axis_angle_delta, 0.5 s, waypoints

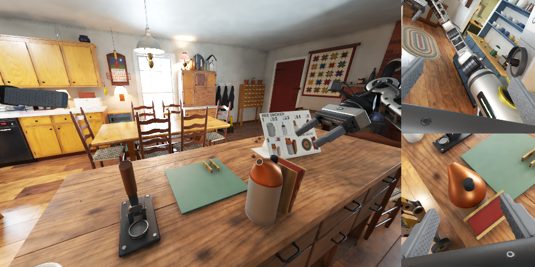R 343 -525 290, 38 68 -63, 87 -49 -1, 79. L 335 63 442, -48 -87 -7, -84 44 32, 110. Base. Camera 123 -43 442, 84 -43 -32, -46 -89 0

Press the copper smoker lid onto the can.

done
